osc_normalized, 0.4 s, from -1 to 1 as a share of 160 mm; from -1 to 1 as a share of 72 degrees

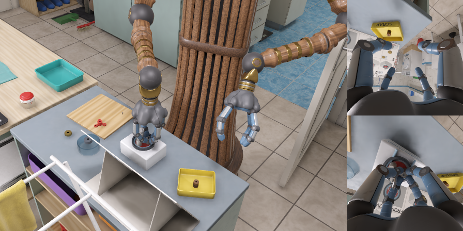R 639 -93 106, 0 0 -100, 63 78 0, 15, tips 0 -20 179, 16 0 179, 0 15 178, -19 0 179. L 620 223 190, 65 -3 -76, -59 62 -52, 99, tips 0 59 179, 60 0 179, 0 -60 179, -59 0 178. Camera 1584 241 1069, -74 -19 -64, -29 95 5

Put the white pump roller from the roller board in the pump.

[-0.003, 0.035, -0.001, 0.000, 0.000, 0.000, 0.79, 0.000, -0.049, 0.016, 0.054, 0.009, 0.018, 0.003, 0.045, 0.014, -0.062, 0.010, 0.022, 0.000, -0.003, 0.000, 0.000, 0.000, 0.000, -0.02, 0.000, 0.000, 0.000, 0.000, 0.000, 0.000, 0.000, 0.000, 0.000, 0.000, 0.000, 0.000]
